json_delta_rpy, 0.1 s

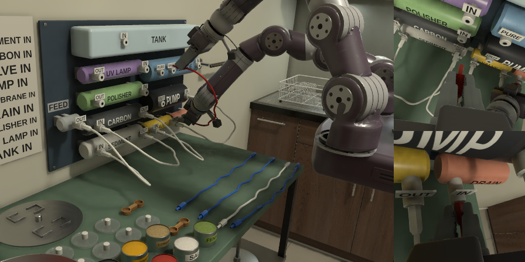R 675 -140 969, 61 -47 -63, -3 -81 58, 12. L 580 70 1216, 65 12 -75, 20 -98 1, 11. Base. Camera -69 1041 1398, 49 -81 -32, -85 -53 6

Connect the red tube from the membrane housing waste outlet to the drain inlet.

{"right": {"position": {"x": -0.1, "y": 0.1, "z": 0.3}, "grip": 0.00}, "left": {"grip": 0.00}}
